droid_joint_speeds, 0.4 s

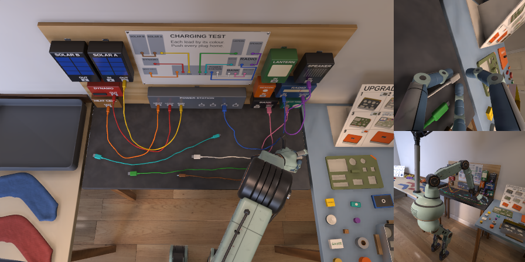R joints 21 54 100 55 -39 44, 519 -366 787, 36 -73 -59, -66 -64 39, 29, tips 0 -22 147, 20 11 147, -20 11 146. Torso joints 263. Base. Camera 178 31 1877, 35 2 -94, 9 -100 1

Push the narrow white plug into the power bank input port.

[0.01, 0.06, -0.03, -0.06, 0.00, 0.04, 0.96, 0.000, 0.030, 0.000, -0.025, -0.015, 0.000, 0.026, -0.016, 0.000, 0.000, 0.000, 0.000, 0.000]
